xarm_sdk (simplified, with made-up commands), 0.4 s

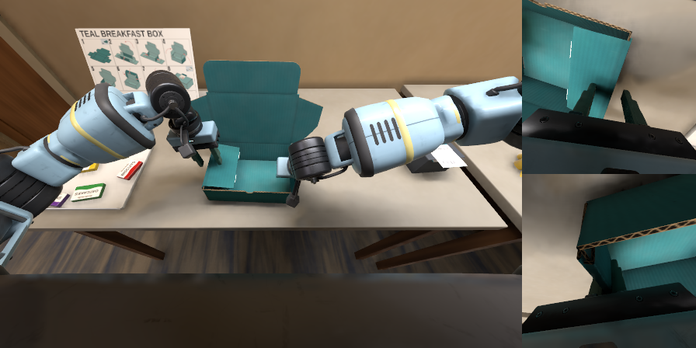R 512 -99 37, 46 -3 -89, 4 100 -1, 9. L 521 150 87, 2 -14 -99, -1 99 -14, 46. Base. Head 0 55. Camera 198 0 482, 57 0 -82, 0 -100 0
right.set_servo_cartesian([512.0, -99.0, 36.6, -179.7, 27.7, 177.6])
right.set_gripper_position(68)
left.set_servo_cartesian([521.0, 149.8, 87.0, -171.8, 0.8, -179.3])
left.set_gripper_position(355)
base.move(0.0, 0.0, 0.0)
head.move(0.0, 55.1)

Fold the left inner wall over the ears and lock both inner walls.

right.set_servo_cartesian([512.3, -98.9, 34.7, -179.6, 27.3, 177.5])
right.set_gripper_position(1)
left.set_servo_cartesian([520.6, 146.9, 67.0, -178.1, 6.3, -181.7])
left.set_gripper_position(332)
